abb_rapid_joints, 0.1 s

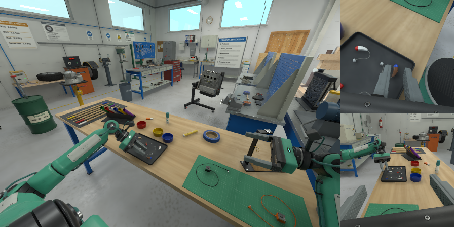R joints 38 8 -11 102 -85 82 -52, 581 -17 227, -4 100 -7, 98 5 17, 110. L joints -9 60 20 108 -74 80 -58, 479 431 56, 29 -70 -65, -93 -38 0, 22. Torso joints 587. Camera 133 50 545, 75 46 -47, 52 -85 0
T_ROB_R: MoveAbsJ [38.4,8.4,-11.2,101.6,-84.8,82.1,-51.5], vmax, fine, tool0;
T_ROB_R: g_MoveTo 110.0;
T_ROB_L: MoveAbsJ [-8.8,60.2,20.0,108.5,-73.7,80.4,-58.1], vmax, fine, tool0;
T_ROB_L: g_MoveTo 22.0;
Set_torso [587.0];

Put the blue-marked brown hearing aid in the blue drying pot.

T_ROB_L: MoveAbsJ [-8.5,60.0,19.0,108.5,-74.4,79.7,-58.3], vmax, fine, tool0;
